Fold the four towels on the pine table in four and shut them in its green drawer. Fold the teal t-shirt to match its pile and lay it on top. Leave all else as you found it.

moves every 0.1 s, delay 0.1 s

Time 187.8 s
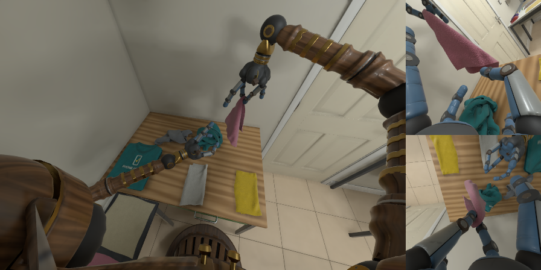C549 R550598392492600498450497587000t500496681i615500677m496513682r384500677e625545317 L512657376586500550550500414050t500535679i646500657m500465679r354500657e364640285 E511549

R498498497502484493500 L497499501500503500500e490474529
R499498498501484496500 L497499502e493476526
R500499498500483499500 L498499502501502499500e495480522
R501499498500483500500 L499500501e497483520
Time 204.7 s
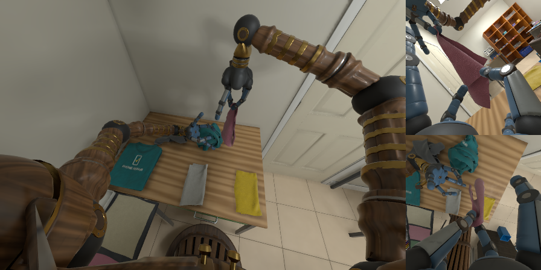C549 R532597382500600500575500434000t500496681i615500677m492512681r384500677e616550324 L511655387586469460458500409044t500532679i646500657m500469679r354500657e406609349 E511549

L509498510501506501500t500495500m500505500
L509498509501506501500t500497499i499500501m500505498r501500501
L508497509501506501500t500498500i500501500m500502499r501500500
L508497509501506501500t500499500i501500500
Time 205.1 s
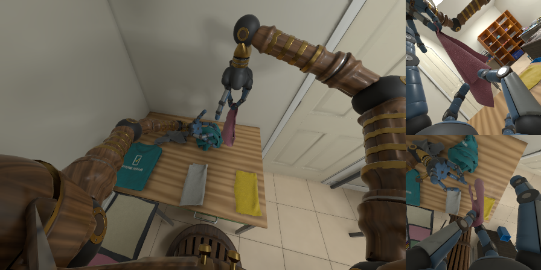C549 R532597382500600500575500434000t500496681i615500677m492512681r384500677e616550324 L514654392583472451449500414033t500527678i646500658m500475679r354500658e420610351 E511549

L509497509500506501500r499500499
L510496507500506501500r497500497
L511492503502505500500i499500501r497500497e551517493
L510491500502503499500i501500499r495500496e541517491
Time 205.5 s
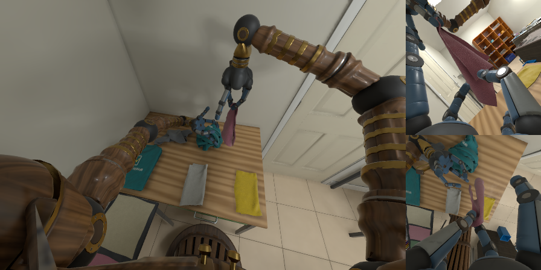C549 R532597382500600500575500434000t500496681i615500677m492512681r384500677e616550323 L517653397578474443441500419032t500526679i645500658m500475678r358500661e439615351 E511549

L504497498500501500500r497500497e536517490
L502502495499500501500i501500499e527515493
L505500492r495500496e509508497
L508496490499500500500r497500497e493502500
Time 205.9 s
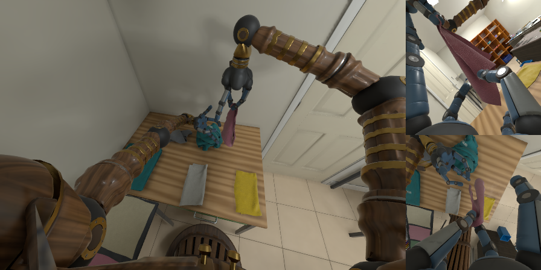C549 R532597382500600500575500434000t500496681i615500677m492512681r384500677e616550324 L520654397577474442440500420032t500526679i645500659m500475678r359500662e445620348 E511549

L507494488e482500502
L506495486500500500500r495500496e480501500
L505497486r495500496e483502499
L504498486e486503498
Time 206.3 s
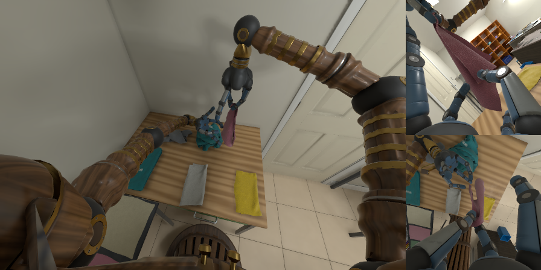C549 R532597382500600500575500434000t500496681i615500677m492512681r384500677e616550324 L523653393577474441439500421032t500526679i645500659m500475678r358500661e434620348 E511549

L503498486
L503498486
L503499488
L502499492
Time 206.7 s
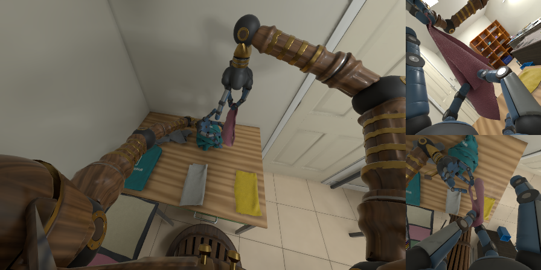C549 R532597382500600500575500434000t500496681i615500677m492512681r384500677e616550324 L525652388577474442439500420032t500526679i645500659m500475678r354500658e426621347 E511549

hold
hold
hold
L500498498
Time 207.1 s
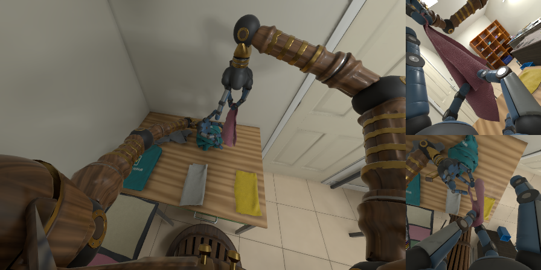C549 R532597382500600500575500434000t500496681i615500677m492512681r384500677e616550324 L525652387577474442439500420032t500526679i645500659m500475678r354500658e425621347 E511549

hold
hold
hold
hold
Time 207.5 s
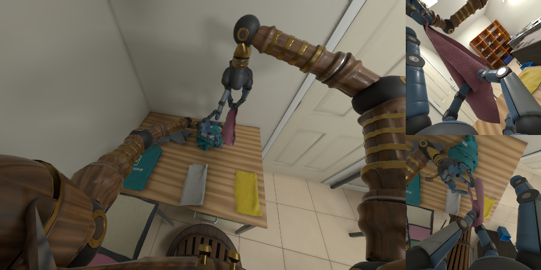C549 R532597382500600500575500434000t500496681i615500677m492512681r384500677e616550324 L525652387577474442439500420032t500526679i645500659m500475678r354500658e425621347 E511549

hold
hold
hold
hold
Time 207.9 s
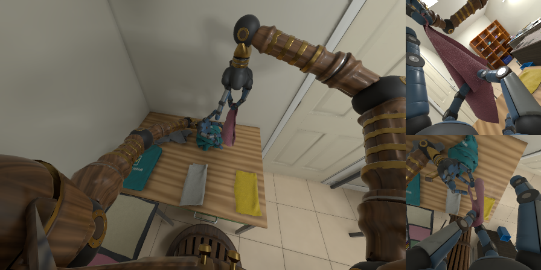C549 R532597382500600500575500434000t500496681i615500677m492512681r384500677e616550324 L525652387577474442439500420032t500526679i645500659m500475678r354500658e425621347 E511549

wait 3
Lt500499500
Lt500495500m500504500
hold
Lt500495500
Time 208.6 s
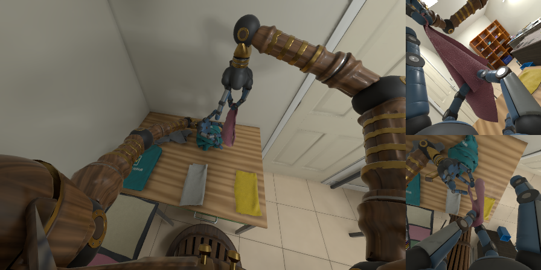C549 R532597382500600500575500434000t500496681i615500677m492512681r384500677e616550324 L525652387577474442439500420028t500523679i645500659m500476679r354500658e425621347 E511549

Lt500495500m500504500
Lt500495500m500504500
Lt500495500m500504500
Lt500495500m500505500
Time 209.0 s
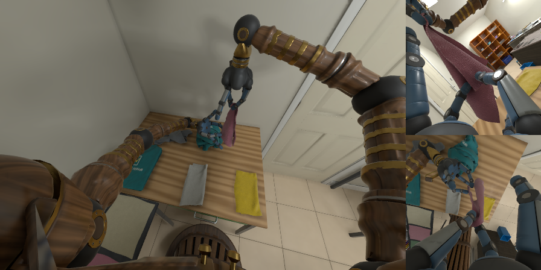C549 R532597382500600500575500434000t500496681i615500677m492512681r384500677e616550324 L525652387577474442439500420017t500517679i645500659m500481679r354500658e425621347 E511549

Lt500495500m500505500
Lt500495500m500505500
Lt500495500m500505500
Lt500495500m500505500
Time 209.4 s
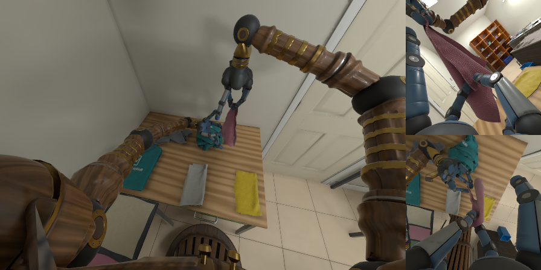C549 R532597382500600500575500434000t500496681i615500677m492512681r384500677e616550324 L525652387577474442439500420006t500511679i645500659m500486679r354500658e425621347 E511549

Lt500494500m500505500
Lt500493500m500506500
Lt500492499m500508500
Lm500507497
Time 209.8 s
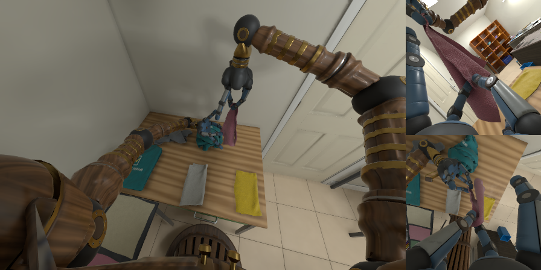C549 R532597382500600500575500434000t500496681i615500677m492512681r384500677e616550324 L525652387577474442439500420002t500508682i645500659m500487682r354500658e425621347 E511549

Lt500487495i499500500m500514492r503500502
Lt500483492i495500504m500520488r507500506
Lt500482491i492500507m500523486r508500506
Li493500506r508500506
